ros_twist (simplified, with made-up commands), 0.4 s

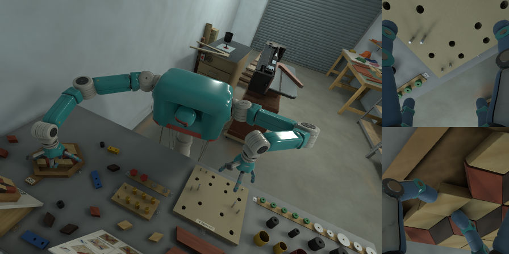R 501 -521 36, 0 0 -100, -93 -37 0, 27, tips 0 -21 112, 98 0 106, 0 20 111, -95 0 109. L 389 308 238, 0 0 -100, 0 -100 0, 126, tips 0 73 123, 73 0 123, 0 -73 123, -73 0 123. Base. Camera 923 103 893, -75 -6 -66, -25 95 19

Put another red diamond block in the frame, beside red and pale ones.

right_twist: {linear: {x: -0.003, y: 0.003, z: 0.028}, angular: {x: 0.00, y: 0.00, z: 0.00}}
right_gripper: {position: 0.040}
right_thumb: {thumb_x: 0.000, thumb_y: -0.014, thumb_z: 0.000}
right_index: {index_x: -0.002, index_y: 0.000, index_z: 0.004}
right_middle: {middle_x: 0.000, middle_y: 0.014, middle_z: 0.000}
right_ring: {ring_x: 0.000, ring_y: 0.000, ring_z: 0.000}
left_twist: {linear: {x: 0.000, y: 0.000, z: 0.000}, angular: {x: 0.00, y: 0.00, z: 0.00}}
left_gripper: {position: 0.126}
left_thumb: {thumb_x: 0.000, thumb_y: 0.000, thumb_z: 0.000}
left_index: {index_x: 0.000, index_y: 0.000, index_z: 0.000}
left_middle: {middle_x: 0.000, middle_y: 0.000, middle_z: 0.000}
left_ring: {ring_x: 0.000, ring_y: 0.000, ring_z: 0.000}
cmd_vel: {linear: {x: 0.000, y: 0.000}, angular: {z: 0.000}}
